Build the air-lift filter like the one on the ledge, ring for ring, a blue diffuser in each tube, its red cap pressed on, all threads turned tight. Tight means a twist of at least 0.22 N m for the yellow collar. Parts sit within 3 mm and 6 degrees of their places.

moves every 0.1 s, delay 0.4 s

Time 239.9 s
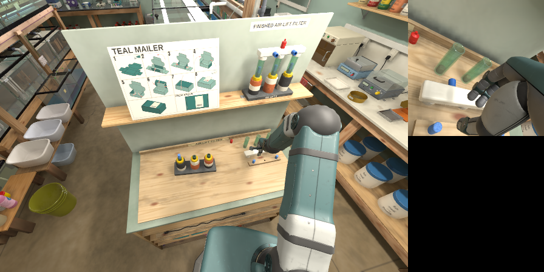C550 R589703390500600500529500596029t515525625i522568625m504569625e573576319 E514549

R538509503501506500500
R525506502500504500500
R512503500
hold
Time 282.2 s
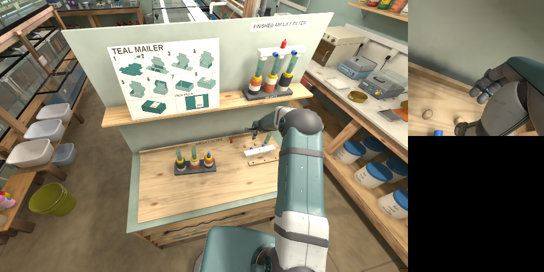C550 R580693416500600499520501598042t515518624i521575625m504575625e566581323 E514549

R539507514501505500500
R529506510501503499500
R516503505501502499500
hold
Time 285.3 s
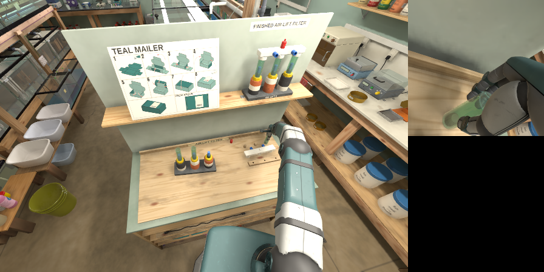C550 R611714429500600500534500594024t515526625i521566625m504565625e579617329 E514549

R497483498i500492498
R484477492500498500500
R470476486500496500500
R459476481500495500500
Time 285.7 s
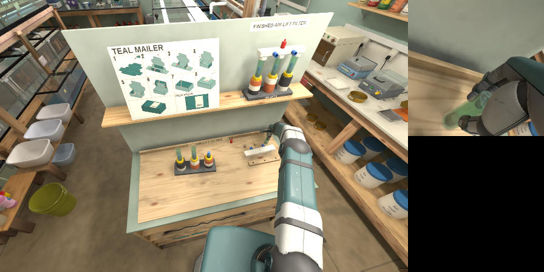C550 R611714429500600500534500594022t515529624i521566625m504566625e579617329 E514549

R453478479499494500500
R451478478499493500500
R451479478499493500500
R450479478499493500500
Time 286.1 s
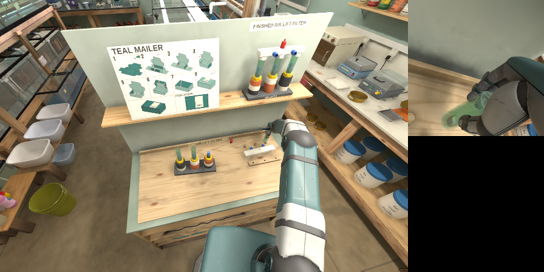C550 R603705425500600501530499595022t515528624i521565625m504566625e575598328 E514549

R450480478499493500500
R449480478499492500500
R449480478499492500500
R449480478500492501500
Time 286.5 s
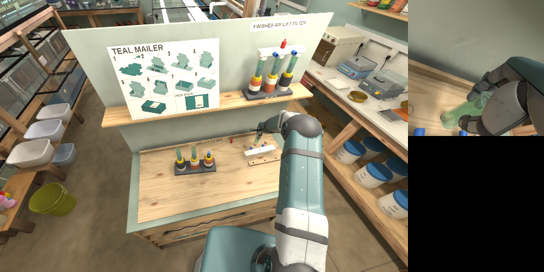C550 R586697417501600501522499597022t515528624i521565625m504566625e568584325 E514549

R449481478500492501500
R449481478499491500500
R449481478499491500500
R449482478499491500500
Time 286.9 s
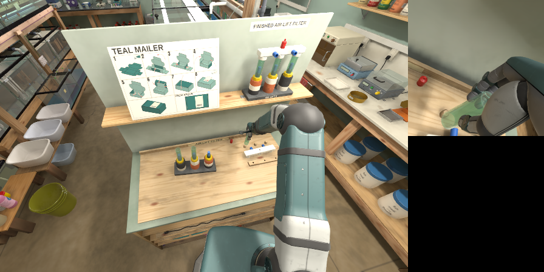C550 R565689407501600500511500599022t515528624i521565625m504566625e559571319 E514549

R449483478500490500500
R448483478500490500500
R448484477499490500500
R448487477499490500500
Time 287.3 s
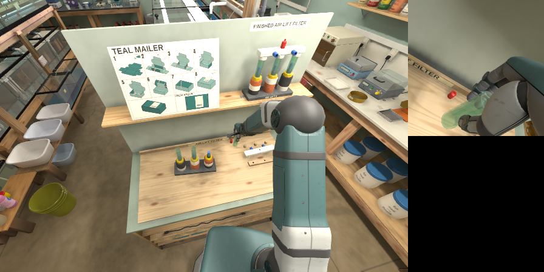C550 R545681398500600500498500600022t515528624i521565625m504566625e550561311 E514549

R451490479500490500500
R460497483500492500500
R471502488500494500500
R484504493
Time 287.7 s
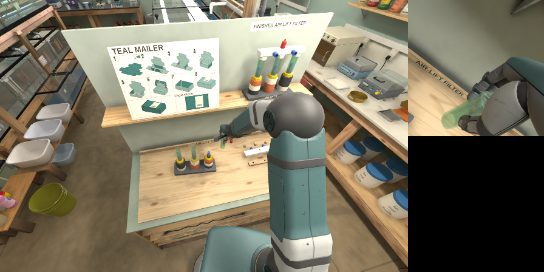C550 R525674388500600500484500599022t515528624i521565625m504566625e542554304 E514549

hold
R498500499
R499499500500500500500
hold
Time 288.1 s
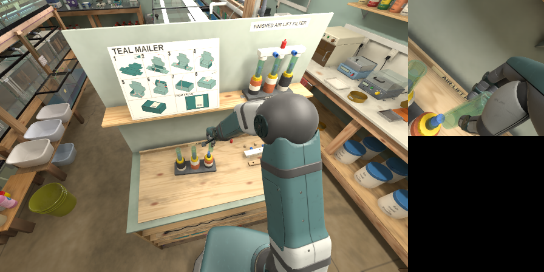C550 R509672381500600501472500596022t515528624i521565625m504566625e536552300 E514549

R500500500
R501502500m500495497
R501506500
R501509501
R500512501
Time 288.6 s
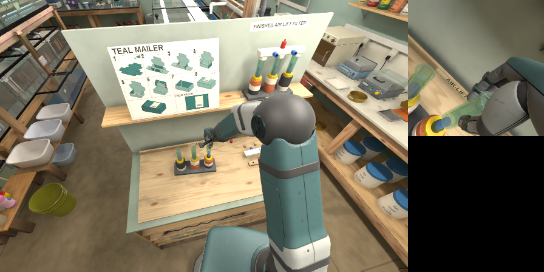C550 R507672380500600500471500596022t515528624i521565625m504566625e535552300 E514549

R500515500
R500518499
R500518499
R500516499
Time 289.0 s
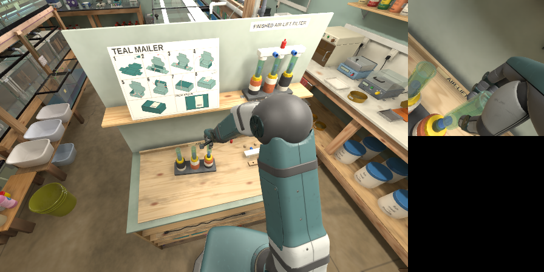C550 R507674381500600500471500596022t515528624i521565625m504565624e535553301 E514549

R500514499
R500511499
R500508500
hold
